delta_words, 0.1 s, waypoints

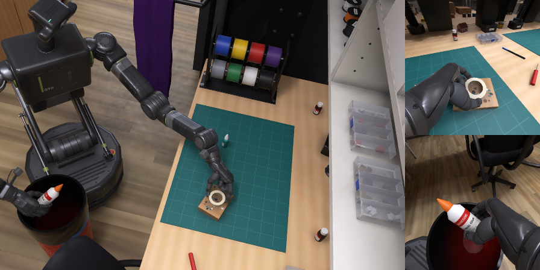R -501 1438 742, 33 78 53, 67 21 -71, 39, tips 16 19 124, 21 73 126, 4 73 125, -12 72 121, -28 69 109. L 190 1229 685, -19 79 -59, -95 0 31, 34, tips 15 -13 124, 14 -80 125, 6 -45 62, -10 -43 56, -22 -42 51. Camera 2030, 8 78 62, 99 -11 0

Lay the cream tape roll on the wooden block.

R right 1 away 1 tipaway 0 close 14t500535489i499481495m501488497r501495499l500500500 L down 5 tipaway 0 close 14t501479497i502522496m500500500r500500500l501500501
